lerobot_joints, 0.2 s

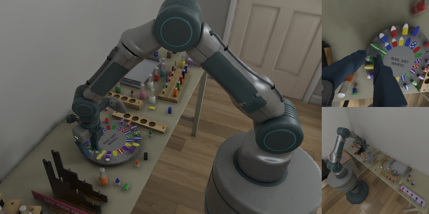R joints -30 42 101 -13 35 -141, 544 262 864, 11 -9 -99, 3 -100 9, 25. Torso joints 189. Base. Camera -62 692 1672, 45 -62 -64, -78 -62 5
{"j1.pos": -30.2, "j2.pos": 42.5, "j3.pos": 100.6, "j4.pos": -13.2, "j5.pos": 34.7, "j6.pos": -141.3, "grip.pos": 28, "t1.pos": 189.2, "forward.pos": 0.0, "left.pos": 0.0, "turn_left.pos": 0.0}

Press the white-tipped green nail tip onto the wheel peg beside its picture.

{"j1.pos": -30.3, "j2.pos": 42.8, "j3.pos": 100.4, "j4.pos": -13.3, "j5.pos": 34.7, "j6.pos": -140.1, "grip.pos": 0, "t1.pos": 189.2, "forward.pos": 0.0, "left.pos": 0.0, "turn_left.pos": 0.0}
